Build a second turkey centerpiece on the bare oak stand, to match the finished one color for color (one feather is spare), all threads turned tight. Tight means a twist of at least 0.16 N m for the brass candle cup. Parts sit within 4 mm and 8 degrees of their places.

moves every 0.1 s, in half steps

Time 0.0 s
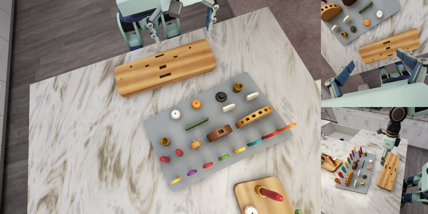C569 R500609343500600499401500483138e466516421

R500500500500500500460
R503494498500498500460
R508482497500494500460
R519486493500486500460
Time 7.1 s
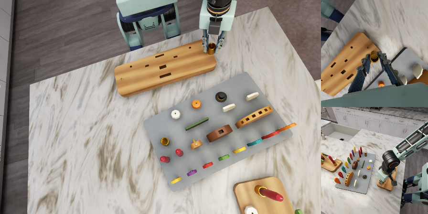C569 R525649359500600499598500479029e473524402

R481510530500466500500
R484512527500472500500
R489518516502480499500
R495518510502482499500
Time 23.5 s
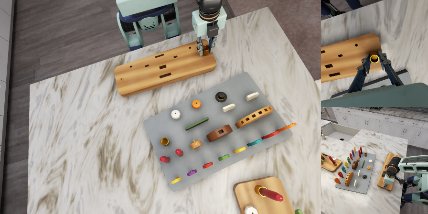C569 R521660365501600500597499526029e512537435

R499500498500498500514
hold
hold
R500502500
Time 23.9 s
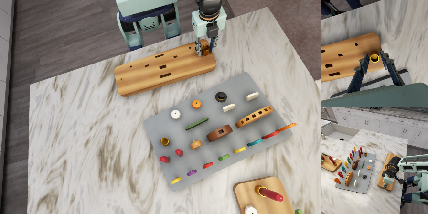C569 R521660364501600500597499526043e512537434

R500502500498496501500
R500502500500476500500
R499500503500450500500
R500500500500422500500
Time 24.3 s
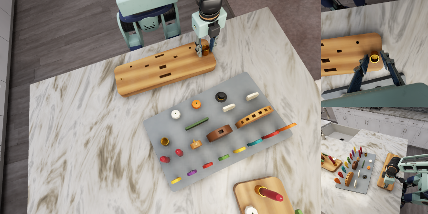C569 R521660365501600499590500544043e511535433

R500500500500402500500
R500500500500392500500
R500500500500394500500
R500498500500394500500
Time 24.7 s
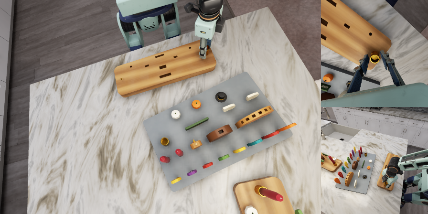C569 R521660365501600500534500594043e504531427

R500498500500392500500
R500500500500392500500e476488480
R500500500500394500500
R500500500500392500500
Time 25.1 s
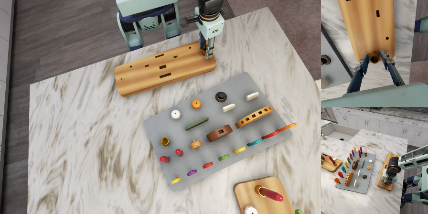C569 R521660365500600499455501589043e498528422

R498500501500392500500
R500500500500394500500
R500500500500392500500
R500500500500394500500
